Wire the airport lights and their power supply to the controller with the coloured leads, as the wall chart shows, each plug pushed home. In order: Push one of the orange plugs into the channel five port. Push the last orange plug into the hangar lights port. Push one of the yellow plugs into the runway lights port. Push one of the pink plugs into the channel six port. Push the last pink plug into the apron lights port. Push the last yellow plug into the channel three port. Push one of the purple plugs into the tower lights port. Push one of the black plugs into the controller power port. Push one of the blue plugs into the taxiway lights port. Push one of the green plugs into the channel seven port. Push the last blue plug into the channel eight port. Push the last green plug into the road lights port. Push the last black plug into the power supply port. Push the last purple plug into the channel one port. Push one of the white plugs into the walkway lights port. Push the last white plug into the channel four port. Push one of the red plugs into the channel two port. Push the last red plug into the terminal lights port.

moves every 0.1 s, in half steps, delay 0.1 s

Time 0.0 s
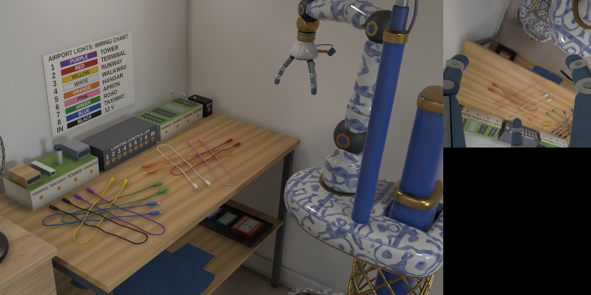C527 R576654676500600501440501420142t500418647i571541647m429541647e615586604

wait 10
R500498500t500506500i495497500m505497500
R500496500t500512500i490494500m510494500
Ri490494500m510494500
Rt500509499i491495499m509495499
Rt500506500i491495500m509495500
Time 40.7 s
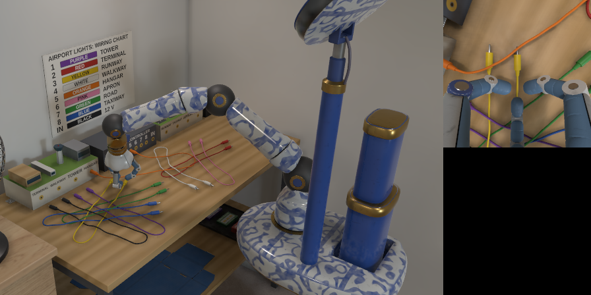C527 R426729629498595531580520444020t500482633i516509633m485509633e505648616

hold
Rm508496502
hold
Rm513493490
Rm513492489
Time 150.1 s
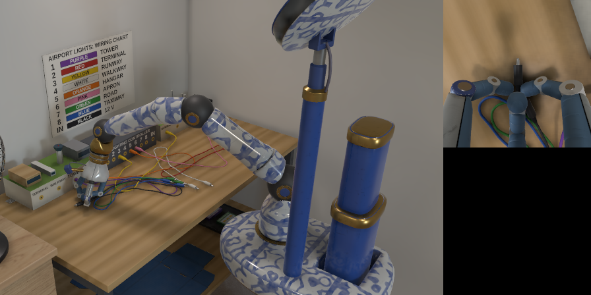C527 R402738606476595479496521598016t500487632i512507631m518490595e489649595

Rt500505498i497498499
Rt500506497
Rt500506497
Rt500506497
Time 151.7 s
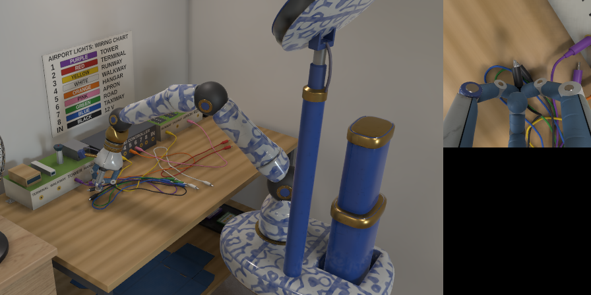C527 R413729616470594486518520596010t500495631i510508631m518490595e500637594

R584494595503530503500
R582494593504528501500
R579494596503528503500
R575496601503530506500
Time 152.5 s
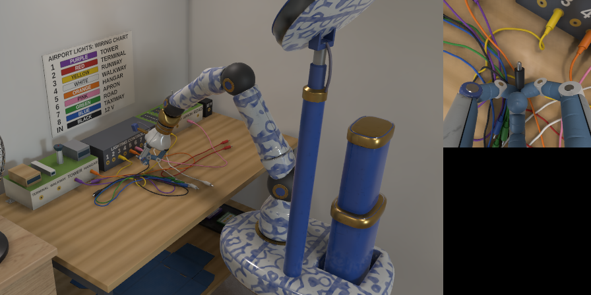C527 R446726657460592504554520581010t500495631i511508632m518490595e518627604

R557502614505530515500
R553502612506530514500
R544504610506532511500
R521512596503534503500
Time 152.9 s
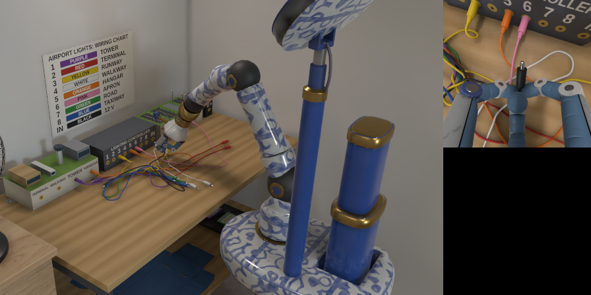C527 R457727681453587515568525569010t500495631i510509632m518490595e522628613

R496520582499534496500
R474524558497530492500
R470522537496524490500
R478514517497514492500
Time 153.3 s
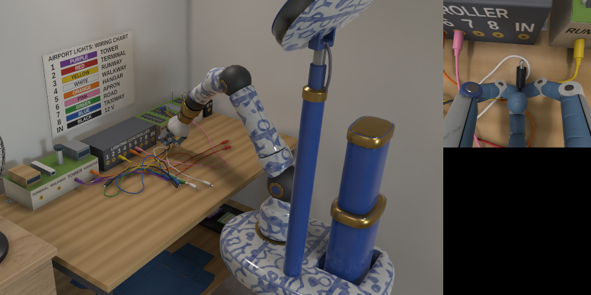C527 R458730698459588525582525551010t500495631i511509632m518490595e515635619

hold
hold
R500498497501500501500
hold
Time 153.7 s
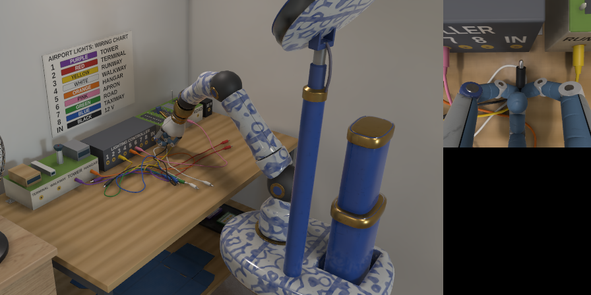C527 R456732701463589526586522545010t500495631i511509632m518490595e510639619

hold
hold
hold
hold
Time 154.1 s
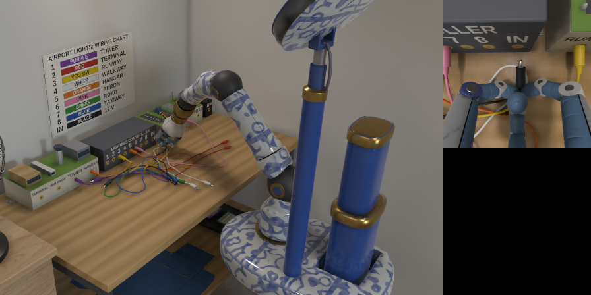C527 R455732700463589526586522545010t500495631i511509632m518490595e510638619

hold
hold
R494502503494500492500
R489506506488500483500
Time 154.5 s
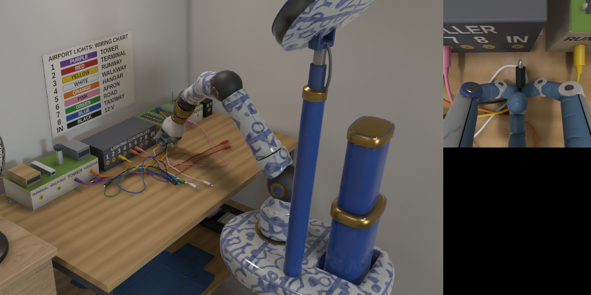C527 R455732700463589526586522546010t500495631i511509632m518490595e510638619

R486508506486500480500
R487508504486500480500
R490506504487500482500
R490506504490500485500
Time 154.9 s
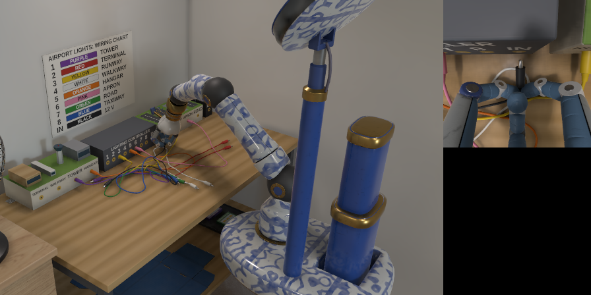C527 R454734701475595518589516544010t500495631i511509632m518490595e503646622

R492502506494500492500
R492500506499500499500
R496498504506498508500
R496494504513496518500
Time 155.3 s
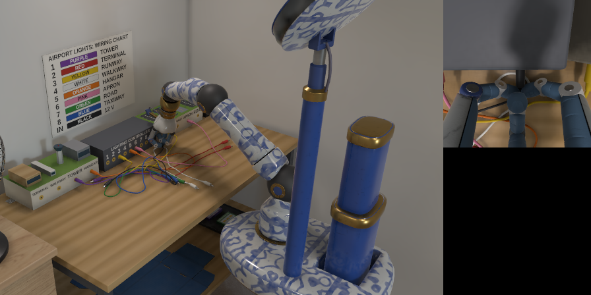C527 R452735702482597513590511543010t500495630i510509632m518490595e500651625

R496490501516494524500
R494490503516494524500
R494494503516494524500
R494496503515496522500t500502499i500494499
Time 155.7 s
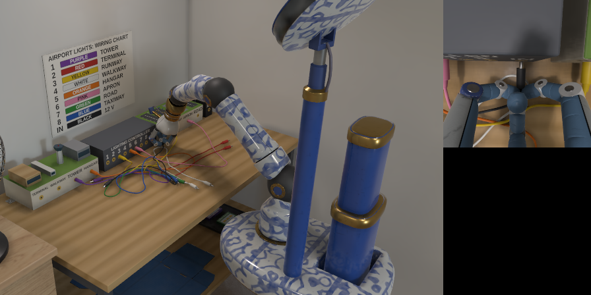C527 R451733702468592521586519547010t500496630i509510631m518490595e505644622

R496496504510498515500
hold
hold
hold
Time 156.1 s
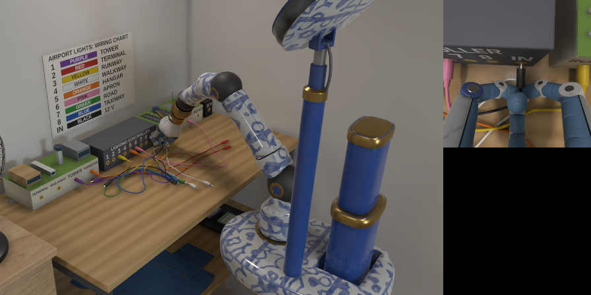C527 R451733703458587526583525551010t500496630i509510631m518490595e510640623

R497498500500498500500
R494498503500492500500
R493498504500484500500
R492496506501480501500
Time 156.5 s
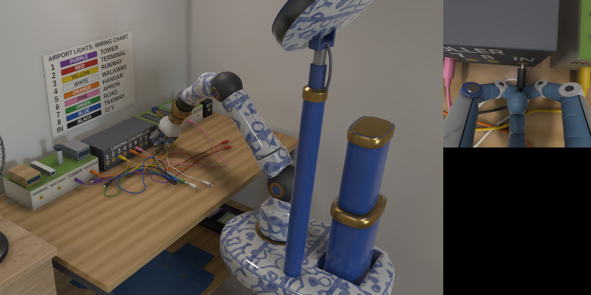C527 R450733703457587525581525553010t500495631i509510631m518490595e510641623

R489498506501480501500
R487498507501486501500
R486500506500492500500
R485498507
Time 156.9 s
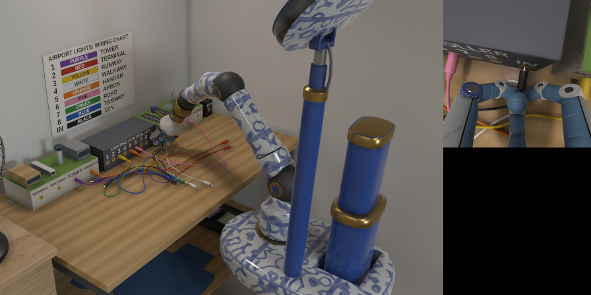C527 R450733703454587520574525562010t500495631i507512629m518490595e512642626

R483500509
R482500510i502495501
R482500510t500501499
R482498510
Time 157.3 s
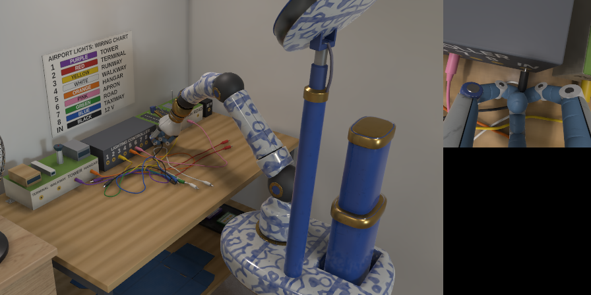C527 R449733704454587519574525563010t500496630i506513628m518490595e511643627

hold
R490500507
R497500503i502497501
R500500500
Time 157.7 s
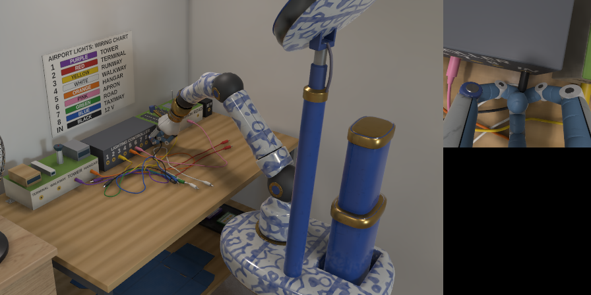C527 R448732704454587520574525563010t500495629i506512628m518490595e511643627

R504502499500508500500i501497501
R507502496500518500500
R508502494500518500500i500497500
R504502496500510500500
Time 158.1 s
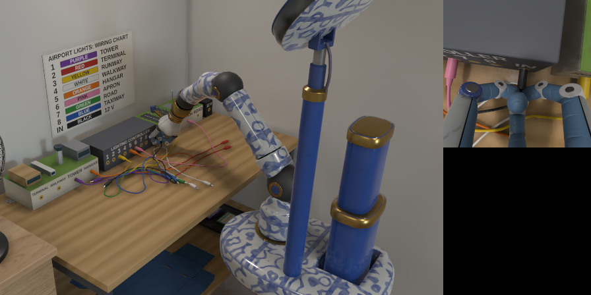C527 R449732704455586523578525557011t500495630i508511630m518490595e511641625

hold
hold
hold
Rt500489503i503498503m476513534
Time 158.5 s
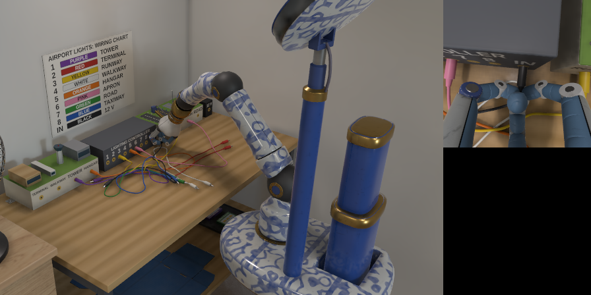C527 R450732703456586525580525555010t500495630i508511630m518490595e511641624

R504496499t500484503i507499503m472516534
R514482488499492499500t500483503i508499503m474515529e508486489
R525464474499484499500t500494501i507498502m480512514
R526456447497474494500t500501500i502499500m488507507
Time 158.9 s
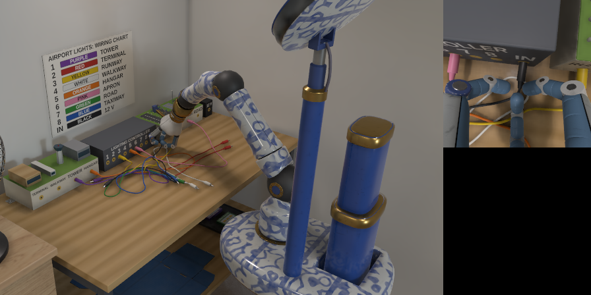C527 R452730702456587522578525557015t500479633i515509633m494504628e512640623

R521458423496466490500t500504499
R507466401495460485500m497502501
R495474390494458480500m499500500
R484482384494458477500
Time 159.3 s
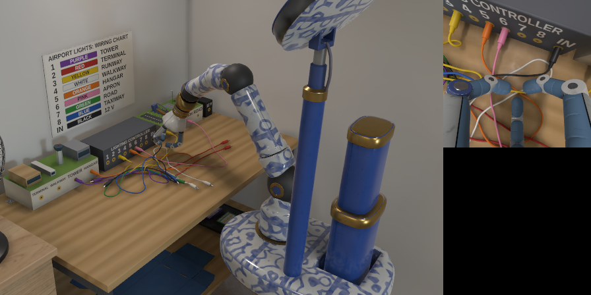C527 R455723685459590510564521574020t500482633i516508633m485509633e518631616

R475488387497458477500
R460490392498456479500
R446492398500454480500
R432496406500454483500
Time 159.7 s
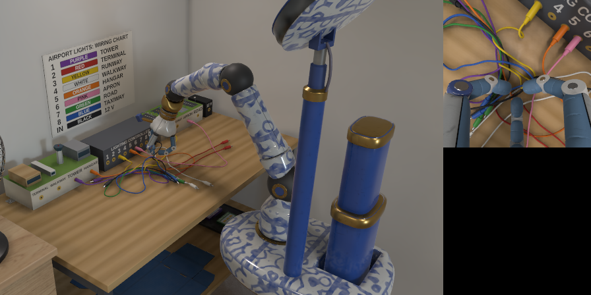C527 R449720662471596499541514590020t500482632i516508633m485509633e517628607

R426500418501454487500
R428502433503456489500
R438506449503456491500
R456510468501460496500
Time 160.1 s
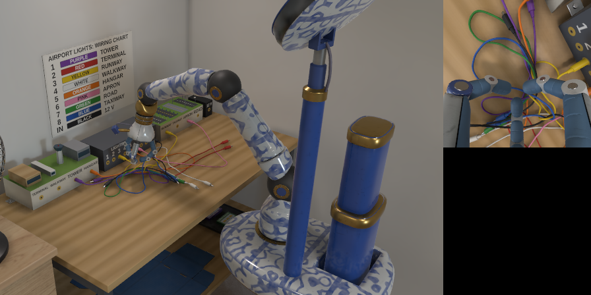C527 R434720646483598493511509599020t500482632i516508633m485509633e508632603

R473512491501466499500
R487506499500478500500
R496502501
hold
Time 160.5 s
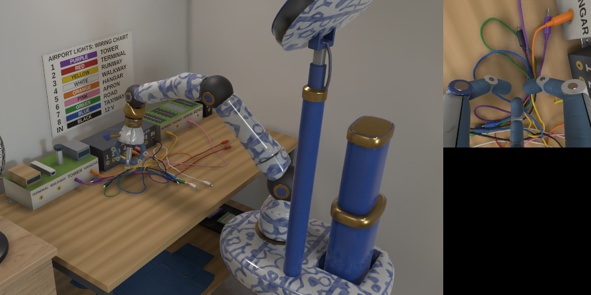C527 R429722643486599490490508599020t500482632i516508633m485509633e503637605

hold
Rm508496501
Rm509495499
Rm513493490
Rm513493489
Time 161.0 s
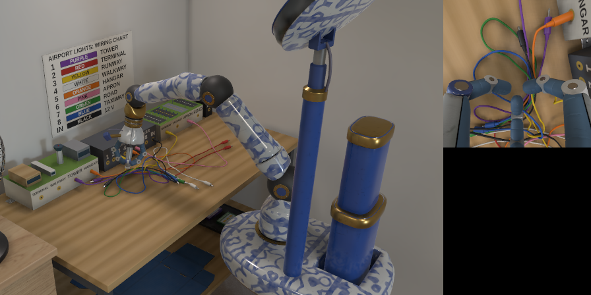C527 R429722643486599490490509599016t500482632i516508633m489506634e503637605

Rm512493488
Rm510494487
Rm510494487
Rm509495486
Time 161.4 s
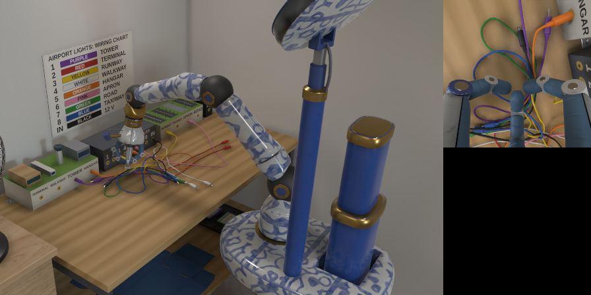C527 R429722643486599490491509599010t500483632i516508633m503498620e503637605

Rm508496486
Rm507496486
Rm506496488
Rm505497492
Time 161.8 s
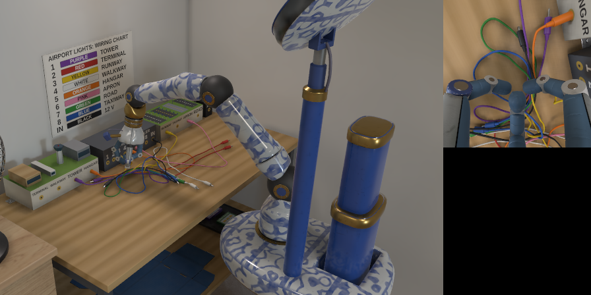C527 R429722643486599490491509599018t500483632i516508633m513493603e503637605

R503500500
R520500497499500501500
R540500497497500503500
R562498496496500504500
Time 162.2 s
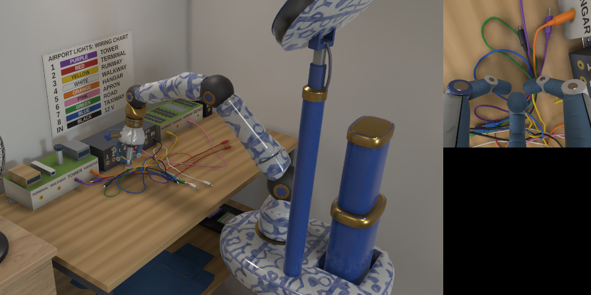C527 R431722643486598490491509599021t500483632i516508633m518490596e504636605

R576500496496500504500
R586502494496500504500
R588504493496500504500
R588508493496500504500
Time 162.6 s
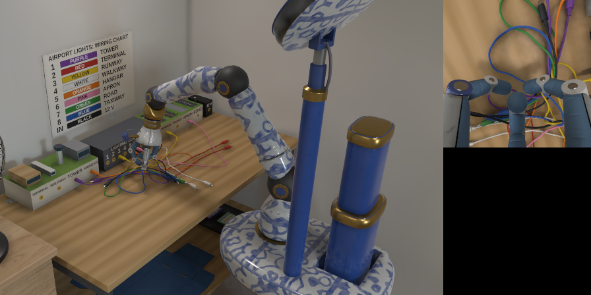C527 R445723642482597487490511599022t500483632i516508633m518490595e515628603

R583512494494500506500
R575514494494500506500
R565516496496500504500
R551514496497500503500
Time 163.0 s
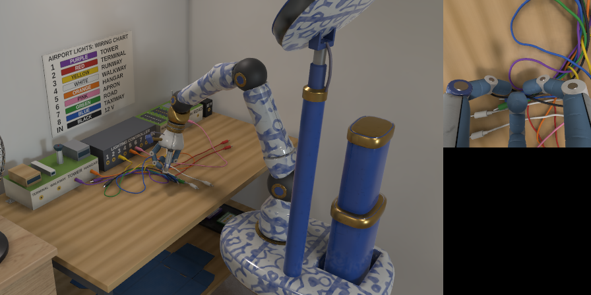C527 R463725640477596484490514599022t500483632i516508633m518490595e527622602

R538510498497500503500
R523504500
hold
R500500500499500499500
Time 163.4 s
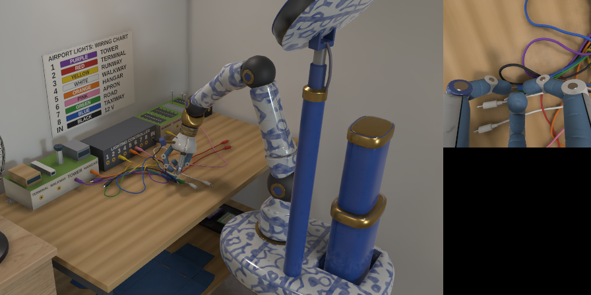C527 R471727639474595483489515598022t500483632i516508633m518490595e532620601

hold
R500500497
R501504490
R502506480
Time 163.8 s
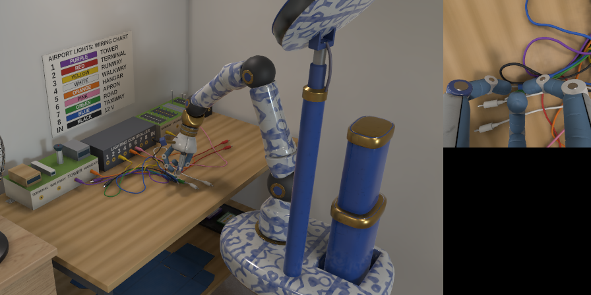C527 R471727639475595482489516598022t500483632i516508633m518490595e532620601

R502508472
R499510469
R501516473
R501524482
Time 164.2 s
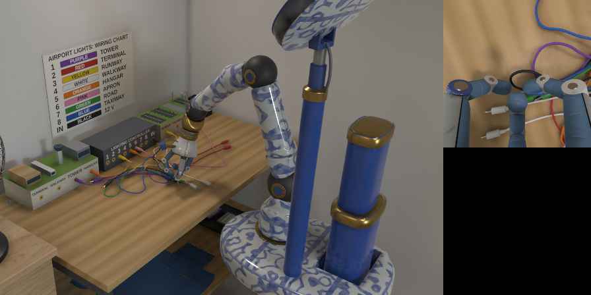C527 R471729634475595482489515598022t500483632i516508633m518490595e533620600

R501528490
R500528497
R500524500
R500520500
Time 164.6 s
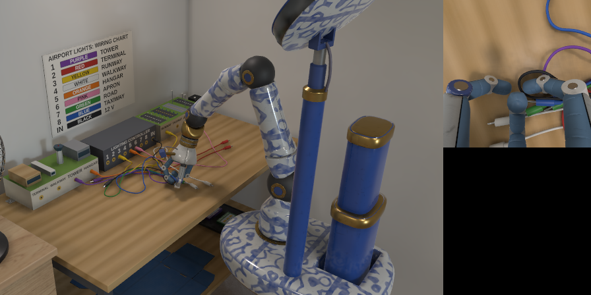C527 R471734631475595482489516598022t500483632i516508633m518490595e531620600

hold
R500502500
hold
hold
